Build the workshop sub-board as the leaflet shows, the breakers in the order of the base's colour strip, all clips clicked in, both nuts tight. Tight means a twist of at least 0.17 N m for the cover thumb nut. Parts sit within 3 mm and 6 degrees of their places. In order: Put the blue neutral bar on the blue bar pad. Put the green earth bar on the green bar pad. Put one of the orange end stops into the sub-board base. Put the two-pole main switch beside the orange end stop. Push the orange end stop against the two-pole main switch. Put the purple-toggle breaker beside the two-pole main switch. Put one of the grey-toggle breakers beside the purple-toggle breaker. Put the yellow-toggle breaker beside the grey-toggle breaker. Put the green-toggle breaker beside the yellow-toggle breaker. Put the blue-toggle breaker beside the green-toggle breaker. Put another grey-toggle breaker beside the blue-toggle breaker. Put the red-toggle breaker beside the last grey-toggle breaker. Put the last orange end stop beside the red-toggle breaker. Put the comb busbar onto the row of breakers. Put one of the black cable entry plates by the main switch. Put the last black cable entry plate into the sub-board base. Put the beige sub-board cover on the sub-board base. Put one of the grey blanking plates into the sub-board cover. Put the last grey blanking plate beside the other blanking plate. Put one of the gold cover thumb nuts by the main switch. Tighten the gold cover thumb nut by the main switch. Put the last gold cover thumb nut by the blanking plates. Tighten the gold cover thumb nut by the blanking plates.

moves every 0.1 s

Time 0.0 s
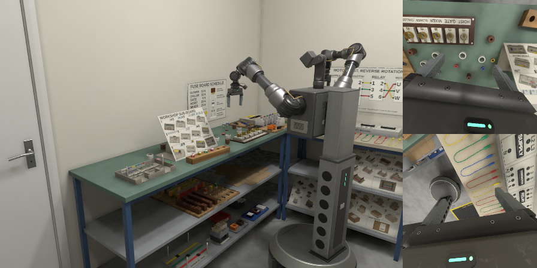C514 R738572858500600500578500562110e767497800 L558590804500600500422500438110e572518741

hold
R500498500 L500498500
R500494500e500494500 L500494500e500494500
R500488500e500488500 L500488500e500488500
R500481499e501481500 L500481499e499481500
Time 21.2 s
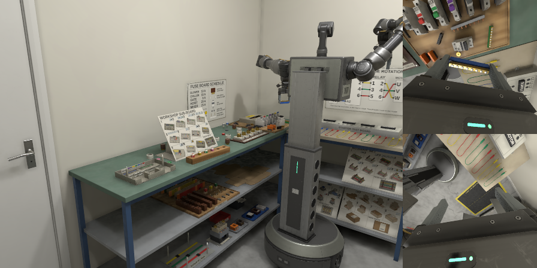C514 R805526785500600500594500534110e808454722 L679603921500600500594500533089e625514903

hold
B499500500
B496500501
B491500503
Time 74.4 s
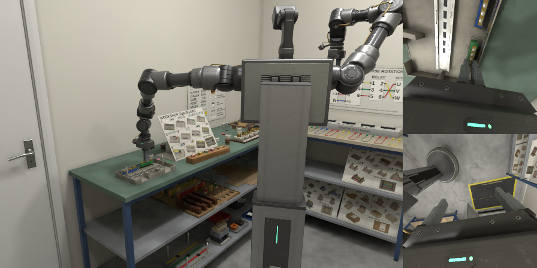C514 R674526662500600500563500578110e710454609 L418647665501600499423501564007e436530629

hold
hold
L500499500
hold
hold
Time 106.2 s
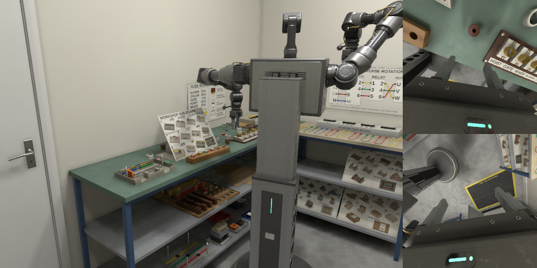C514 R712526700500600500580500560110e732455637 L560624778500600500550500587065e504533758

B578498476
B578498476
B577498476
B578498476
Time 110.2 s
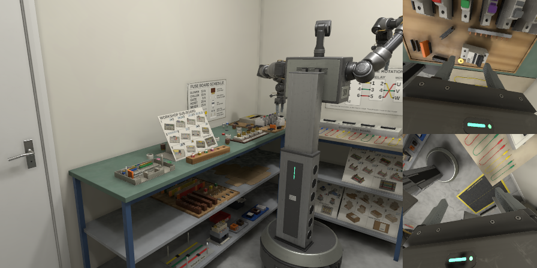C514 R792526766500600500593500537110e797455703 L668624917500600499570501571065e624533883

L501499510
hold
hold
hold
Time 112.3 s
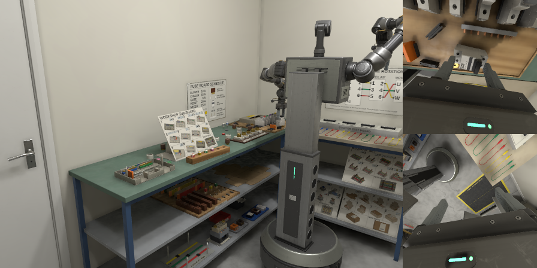C514 R791526766500600500593500537110e797455703 L672637918500600500572500570065e631540882

L500510500
L500505500
hold
hold
L500500500500500500460
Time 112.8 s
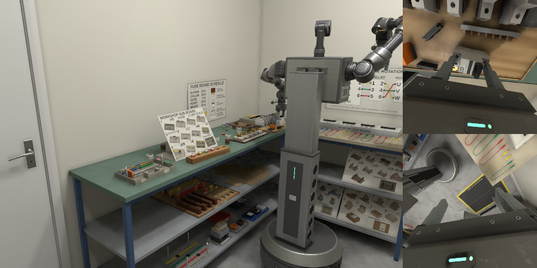C514 R791526766500600500593500537110e797455703 L672640918500600500572500570065e632541882

L500500500500500500460
L500500500500500500460
L500500499500500500460
L500500499500500500460
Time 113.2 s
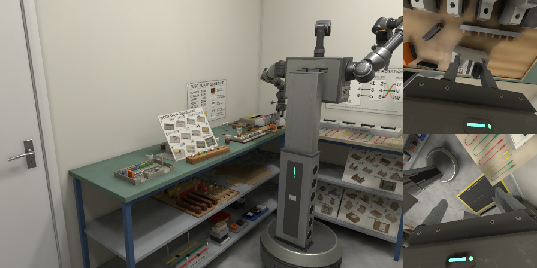C514 R791526766500600500593500537110e797455703 L672640918500600500572500570044e632541882

L500500499500500500490
L500500500500500500490
L500500500500500500490
hold
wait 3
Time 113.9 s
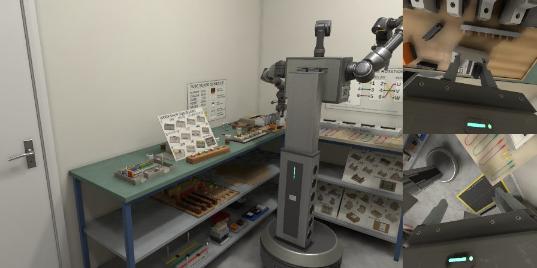C514 R791526766500600500593500537110e797455703 L672640918500600500572500570044e632541882

L500493500
L500484500
L500469500
L500457499
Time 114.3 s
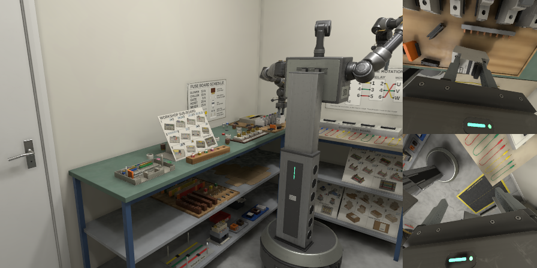C514 R791526767500600500593500537110e797455703 L672632918500600500572500570044e630538883

L500448500e490468502
L501447498500501500500e492461501
Re500501501 L502454487500510501500e490462500
L503466473500520501500e488470498
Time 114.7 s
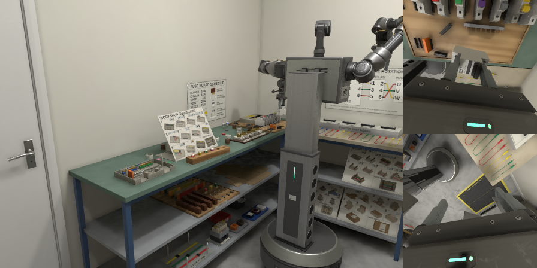C514 R791526766500600500593500537110e797455703 L673614915500600501577500564044e626524883

L505481460500530500500e487477497
L505492454499536500500e488485497
Re499499500 L505499451499538500500e491493498
L506500453500537500500e494497499
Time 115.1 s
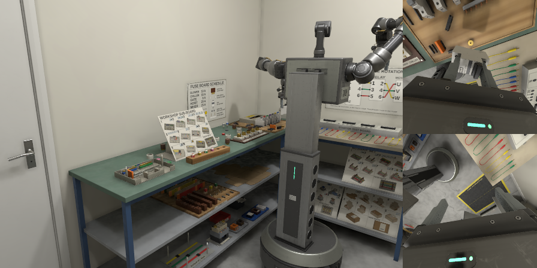C514 R791526766500600500593500537110e797455703 L674610897500600501598500522044e621518882

L506500459500532500500e496497500
L504501467499525500500e499499500
L503499478499517500500e500498500
L502499486500511500500
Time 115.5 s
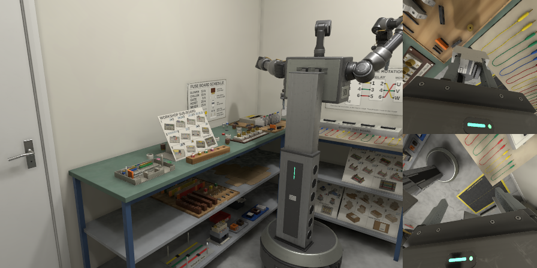C514 R792526766500600500593500537110e797455703 L676610885500600500600500490044e620517882

L501499494500505500500
hold
hold
hold
L500499499
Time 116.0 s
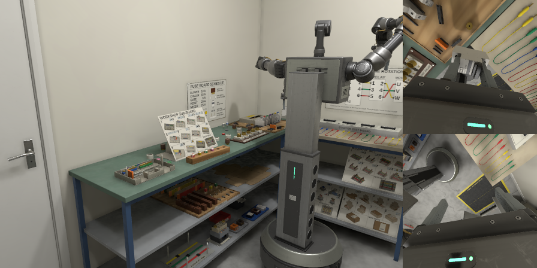C514 R791526766500600500593500537110e797454703 L676610885500600500599500487044e621517882

B497500501
B492500504
B485500507
B478500511
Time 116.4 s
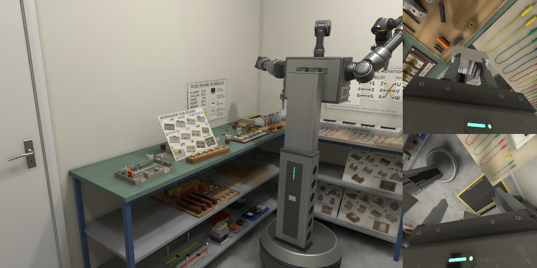C514 R791526766500600500593501538110e795455702 L674611883500600500599500488044e617517879

B471500514
B466499517
B461499519
B455499520
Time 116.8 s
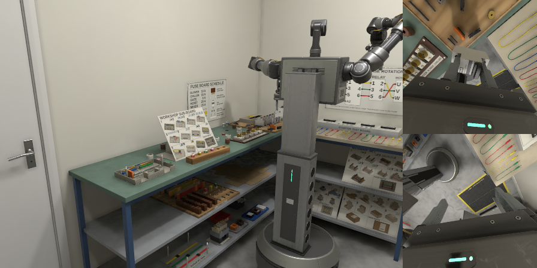C514 R779526761500600500590500543110e788454698 L657610872500600500600500493044e601517866

B450499521
B445499525
R499499498 L498498498 B440498528
B437498530
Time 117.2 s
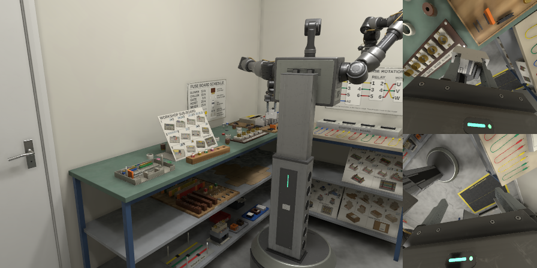C514 R762526751500600500587501549110e775454689 L633610854500600500600500500044e578517844

B432498532
B430498531
B427498533
B426498535
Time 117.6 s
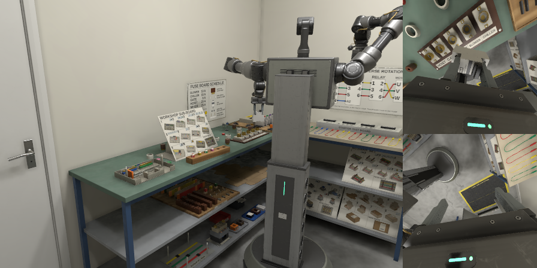C514 R741526737500600500582500557110e761454677 L603611827500600500600500509044e549517813

B424497536
B423497536
B422497535
B423498534
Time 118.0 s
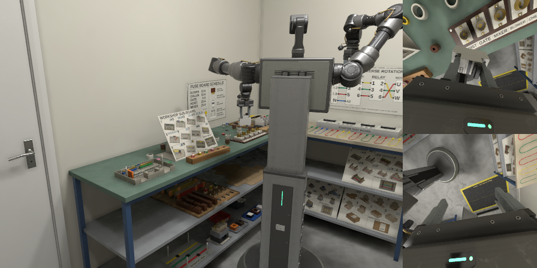C514 R723526722500600500577500564110e746454662 L576610799500600500598500519044e521517775

B423497535
B424497535
B426497535
B430498531
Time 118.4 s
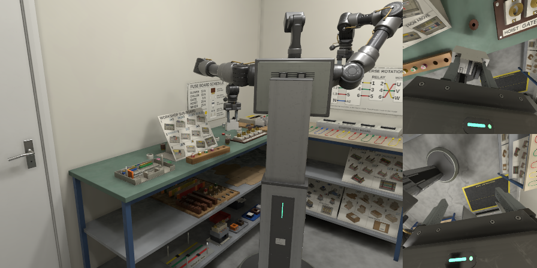C514 R701526700500600500569500573110e733454645 L547610759500600500595500530044e498517734

B432498531
B435498530
B438498529
B443498526
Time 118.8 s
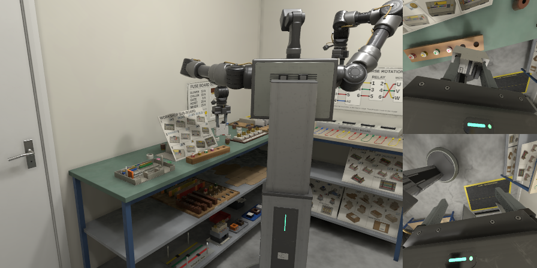C514 R687526682500600500562500578110e723454630 L528610727500600500592500538044e481517698

B447499524
B452499521
B457499519
B464499518
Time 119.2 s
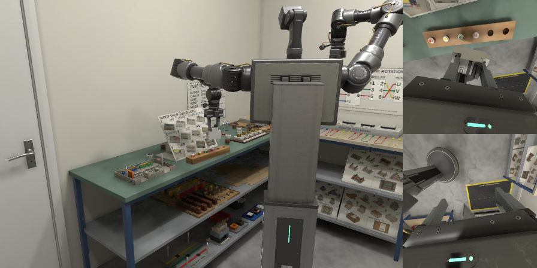C514 R677526667500600500557500582110e716454618 L515610702500600501590500544044e471517670

R502501502 L502500503 B469499514
L501500502 B475499510
R501501501 B481499508
B488499506
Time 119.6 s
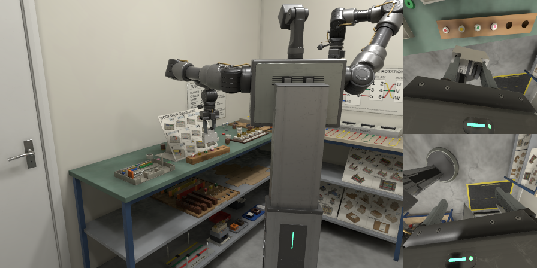C514 R672526659500600500554500584110e713454611 L510610689500600500588500547044e466517655

B495500503
hold
hold
hold
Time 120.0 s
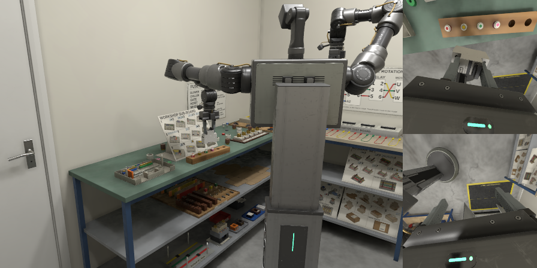C514 R672526658500600500554500584110e713455610 L509610687500600500588500547044e466517653

hold
hold
hold
hold
